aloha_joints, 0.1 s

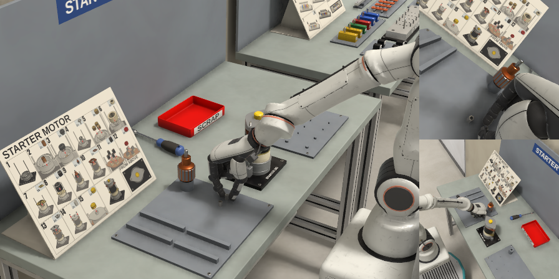R joints -12 -10 140 -31 18 30, 505 88 30, 0 0 -100, 100 0 0, 1, tips 22 51 176, 23 82 178, 10 64 89, -14 61 79, -31 60 72. Torso joints 437. Base. Camera -232 1410 1109, 44 -74 -51, -86 -52 0
[-0.204, -0.176, 2.438, -0.536, 0.311, 0.531, 0.01, 0.022, 0.051, 0.176, 0.023, 0.082, 0.178, 0.010, 0.064, 0.089, -0.014, 0.061, 0.079, -0.031, 0.060, 0.072, 0.437, 0.000, 0.000, 0.000]

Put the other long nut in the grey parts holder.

[-0.204, -0.176, 2.438, -0.536, 0.311, 0.531, 0.04, 0.022, 0.048, 0.176, 0.022, 0.085, 0.178, 0.010, 0.063, 0.091, -0.014, 0.060, 0.081, -0.031, 0.059, 0.074, 0.437, 0.000, 0.000, 0.000]
